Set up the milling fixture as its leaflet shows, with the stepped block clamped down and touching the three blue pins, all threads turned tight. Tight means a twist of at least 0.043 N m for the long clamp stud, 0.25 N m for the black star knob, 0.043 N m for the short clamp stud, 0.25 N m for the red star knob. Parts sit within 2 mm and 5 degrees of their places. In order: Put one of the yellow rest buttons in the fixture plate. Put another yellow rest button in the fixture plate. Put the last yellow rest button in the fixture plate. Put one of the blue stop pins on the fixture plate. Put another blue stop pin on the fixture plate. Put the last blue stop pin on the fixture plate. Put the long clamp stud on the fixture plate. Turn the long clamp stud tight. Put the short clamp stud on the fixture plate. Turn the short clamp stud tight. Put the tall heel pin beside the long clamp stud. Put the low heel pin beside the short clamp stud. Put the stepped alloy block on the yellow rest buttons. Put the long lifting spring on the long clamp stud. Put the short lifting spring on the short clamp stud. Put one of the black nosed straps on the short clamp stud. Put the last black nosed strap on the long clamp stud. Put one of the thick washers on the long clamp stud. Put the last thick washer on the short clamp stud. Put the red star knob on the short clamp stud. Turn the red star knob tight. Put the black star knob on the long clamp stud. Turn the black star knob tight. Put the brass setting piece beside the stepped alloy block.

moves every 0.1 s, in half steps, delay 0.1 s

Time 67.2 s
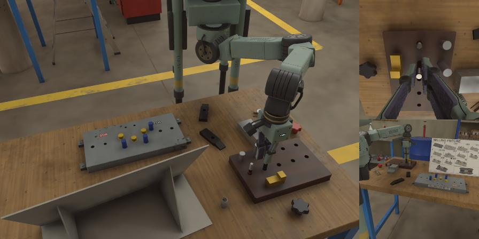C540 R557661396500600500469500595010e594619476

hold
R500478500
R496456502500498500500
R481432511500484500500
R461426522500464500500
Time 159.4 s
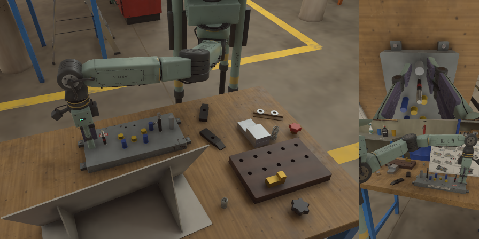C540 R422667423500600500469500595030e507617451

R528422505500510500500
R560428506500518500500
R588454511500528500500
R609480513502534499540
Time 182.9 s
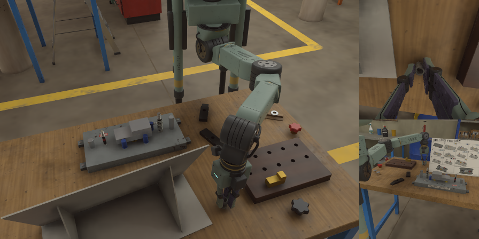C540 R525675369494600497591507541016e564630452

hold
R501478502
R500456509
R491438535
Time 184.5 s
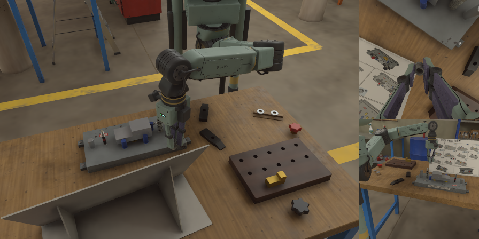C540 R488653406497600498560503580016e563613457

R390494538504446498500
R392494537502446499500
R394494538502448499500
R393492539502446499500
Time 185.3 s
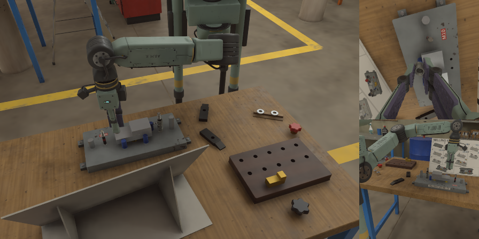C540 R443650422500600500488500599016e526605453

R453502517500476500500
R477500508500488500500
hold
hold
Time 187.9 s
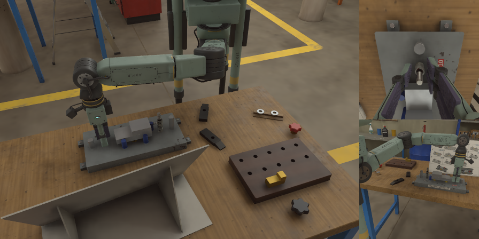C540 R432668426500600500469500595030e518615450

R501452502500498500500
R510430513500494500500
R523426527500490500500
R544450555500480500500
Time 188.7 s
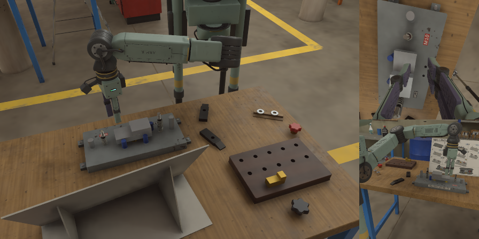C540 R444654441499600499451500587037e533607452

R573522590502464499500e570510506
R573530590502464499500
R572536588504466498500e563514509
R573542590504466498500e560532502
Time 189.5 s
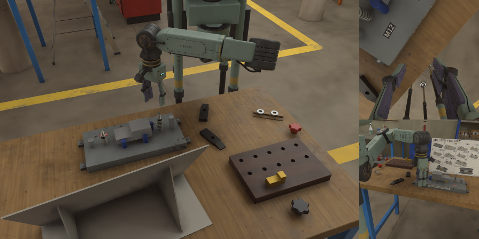C540 R473667477500600499416500555054e561611456

R534520542502484499500
R515508519
hold
hold
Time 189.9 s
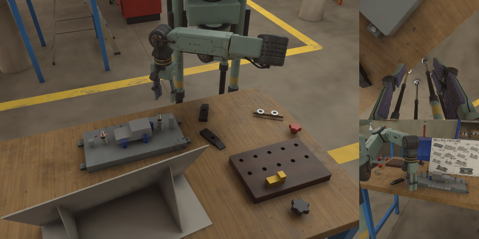C540 R481671487500600499410500544054e567610459

R500502500
B500500501
B501501510
B503502525
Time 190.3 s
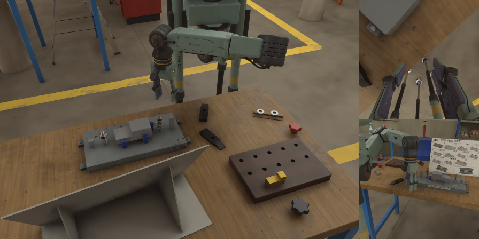C540 R481671487500600500410500544054e567610459

B506504543
B507506556
B508507564
B508507564
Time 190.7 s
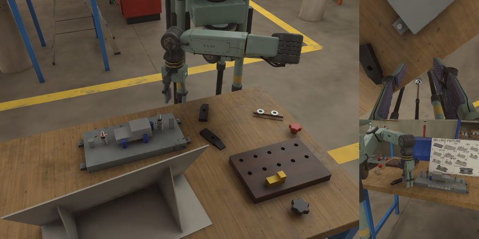C540 R494671481500600500406500534054e582610463

B507506560
B506505548
B504503530
B501501512
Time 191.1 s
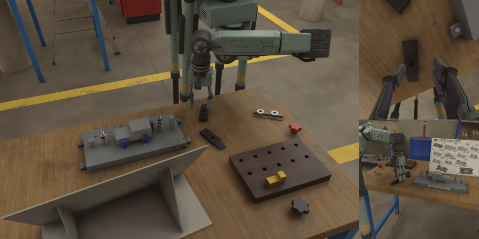C540 R516671474500600500402500518054e606611471

hold
hold
hold
hold
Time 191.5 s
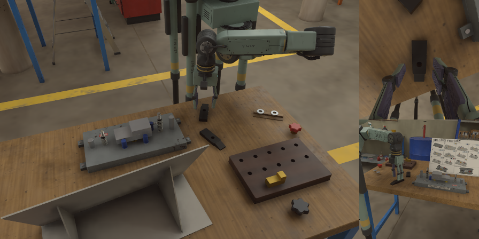C540 R518671474500600500401500516054e609611473

R500516500
R500532500
R500536500
R501530502
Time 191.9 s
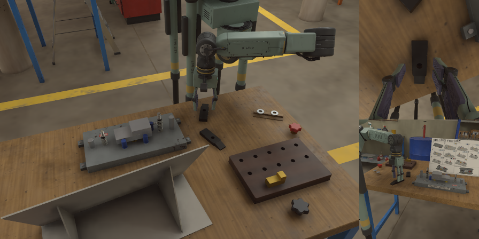C540 R518674474500600500401500516054e609611472

R501518502
hold
hold
R500500500500500500466
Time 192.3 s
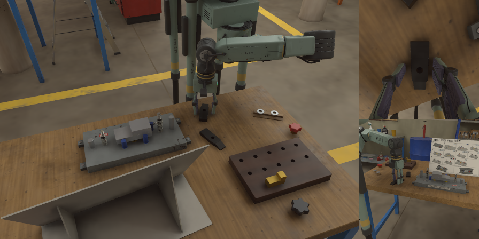C540 R519678474500600500401500516054e609613472

hold
hold
hold
hold
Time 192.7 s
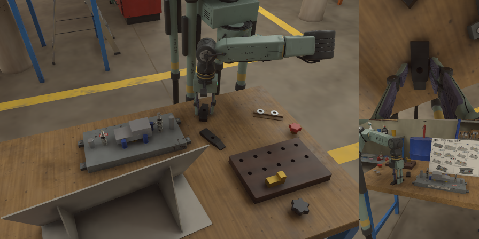C540 R519678474500600500401500516039e609613472

hold
hold
hold
hold
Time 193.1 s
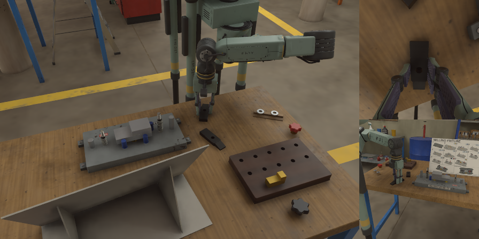C540 R518678474500600500401500516032e609613472

hold
R497478497
R490456493500502500500
R469438483500512500500e468500473
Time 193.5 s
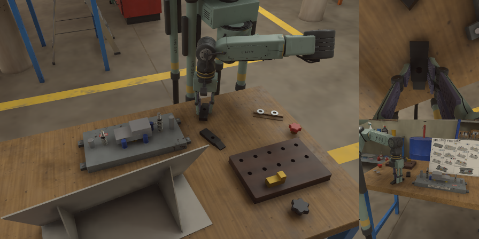C540 R518676473500600500401500516032e608612472

R446430472500520500500e442516445
R426428461500526500500e423504440
R420434457500528500500
R417434456500530500500
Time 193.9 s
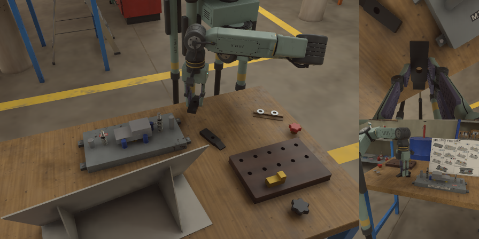C540 R507662467500600500405500530032e598612464

R419436455498530501500
R416444454498530501500
R413454451498532501500
R407474449498534501500
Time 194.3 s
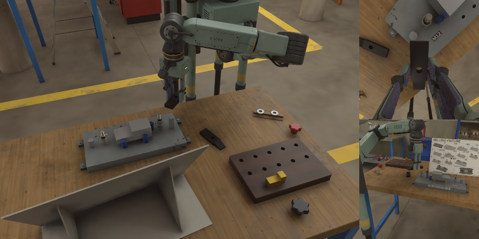C540 R490650458501600501413500550032e580607456

R402488447499536503500e400514472
R402500447499536503500
R404506446498536501500
R404510446498534501500e404504497
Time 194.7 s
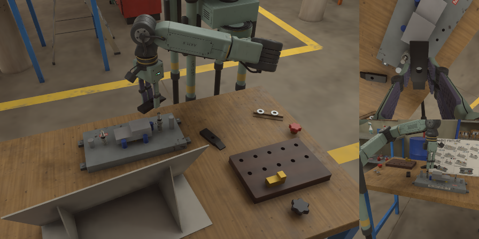C540 R470648447501600501429500570032e559609451

R399512446496536502500e402506502
R401512445497536503500e399512505
R404514446497536503500
R407514447499534503500
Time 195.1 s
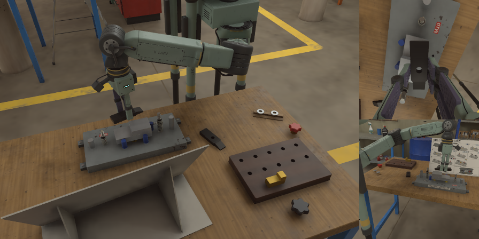C540 R450650436501600501449499586032e538611451

R413512451498532501500
R434510464496524502500
R456506476496516502500
R478502486
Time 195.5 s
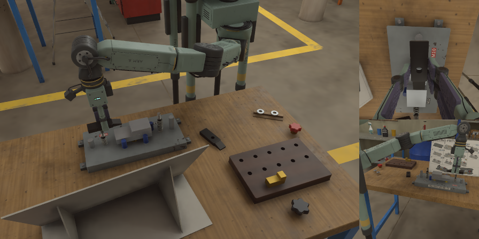C540 R434653427501600501467499594032e517615455

hold
R502500499
hold
hold
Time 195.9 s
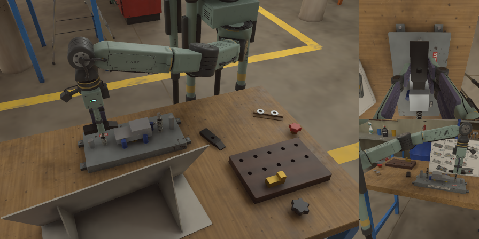C540 R432653426500600500469500595032e513615457

R498506501
R497514503
R499518503
R500516500
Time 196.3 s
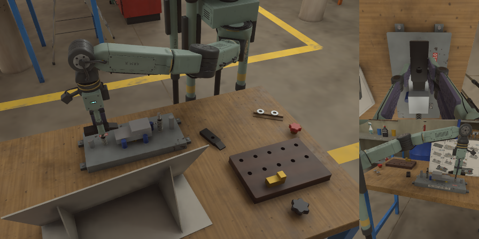C540 R432655426500600500469500595032e514616456

R500522500
R500530500
R502530499
R502522499
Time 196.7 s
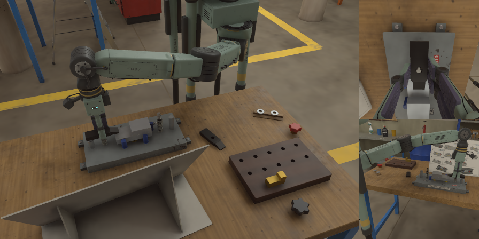C540 R432661426500600500469500595032e515618455

R500510500
hold
hold
R499502503500500500512
hold
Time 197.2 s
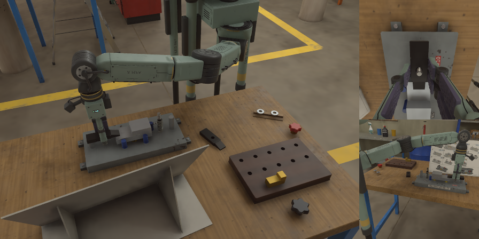C540 R432663426500600500469500595032e516620454

R500502500
hold
hold
hold
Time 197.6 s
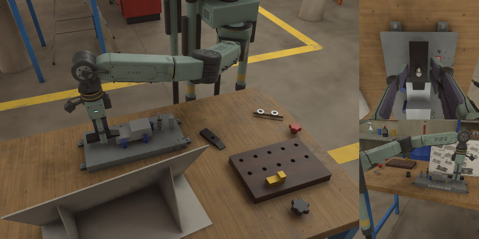C540 R432663426500600500469500595044e516620454

R500488500
R500466500
R521450504500488500500
R558452507500464500500
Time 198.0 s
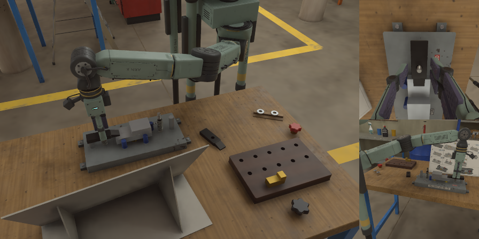C540 R432659426500600500468500595044e515619455

R595462506500444500500
R611474509500434500500
R619482511500430500510
R621484512502428499500
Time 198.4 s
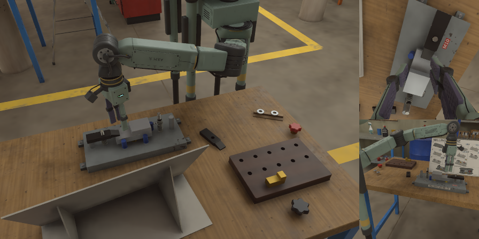C540 R451652428500600499435501576044e533613451

R620486510502430499500
R619486511502430499500
R619490513502428499500
R619496513504428498500
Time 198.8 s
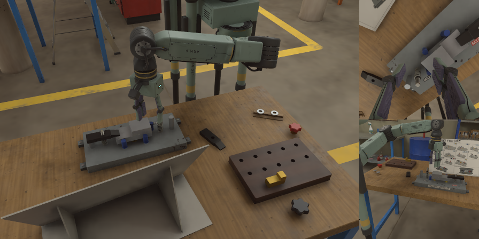C540 R475649431500600499406500535054e558607451

R614516510504432498500e610494530
R607544509502436499500e604512528
R603564509502438499500e600544519
R596566510502442499500e593548522
